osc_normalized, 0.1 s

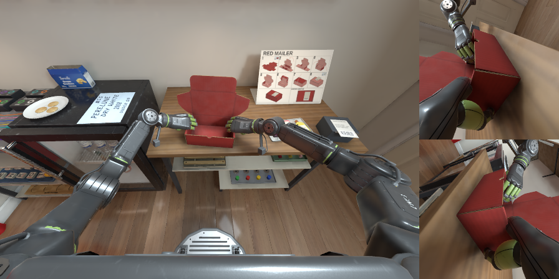R 600 -130 844, 59 5 -81, 12 98 15, 8, tips 14 46 122, 21 68 125, 4 70 125, -13 72 122, -28 75 109. L 620 112 844, 56 -16 -81, 6 99 -15, 7, tips 14 -48 121, 20 -68 126, 4 -71 124, -13 -72 122, -28 -75 110. Base. Head 0 50. Camera 97 -1 1377, 64 0 -77, 0 -100 0

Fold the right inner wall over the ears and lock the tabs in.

[-0.002, -0.002, 0.012, 0.000, 0.000, 0.000, 0.50, -0.001, -0.061, 0.008, 0.000, 0.029, 0.000, 0.000, 0.029, 0.000, 0.000, 0.029, 0.000, 0.006, 0.023, -0.001, 0.000, 0.001, 0.011, 0.000, 0.000, 0.000, 0.53, -0.002, 0.061, 0.007, -0.001, -0.032, -0.005, 0.000, -0.036, 0.001, 0.000, -0.024, 0.001, 0.000, -0.022, 0.000, 0.000, 0.000, 0.000, 0.000, 0.000]
